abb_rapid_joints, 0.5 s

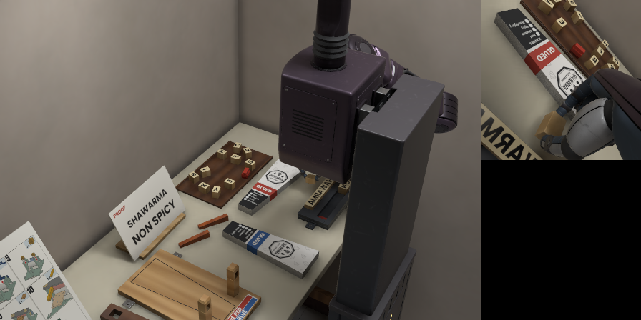R joints -51 37 13 116 36 -37 1, 211 -326 72, -10 -1 -100, 99 11 -10, 14, tips 13 20 104, 13 56 105, 6 38 53, -8 34 48, -18 34 44. Torso joints 842. Base. Camera -364 965 1151, 43 -68 -59, -85 -53 -1
MoveAbsJ [-50.7,37.3,13.2,116.3,35.8,-36.7,0.7], vmax, fine, tool0;
g_MoveTo 13.8;
Set_thumb [12.8,20.4,104.3];
Set_index [12.7,55.9,105.0];
Set_middle [5.8,37.7,53.2];
Set_ring [-8.1,34.3,47.8];
Set_little [-18.0,33.8,43.5];
Set_torso [841.7];
Set_base [0.0,0.0,0.0];

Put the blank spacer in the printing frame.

MoveAbsJ [-64.7,35.4,18.0,112.9,39.9,-24.9,-1.0], vmax, fine, tool0;
g_MoveTo 0.0;
Set_thumb [13.8,33.3,100.4];
Set_index [14.4,43.6,101.4];
Set_middle [5.8,37.8,53.2];
Set_ring [-8.2,34.4,47.6];
Set_little [-17.7,33.8,43.5];
Set_base [0.0,0.1,0.0];
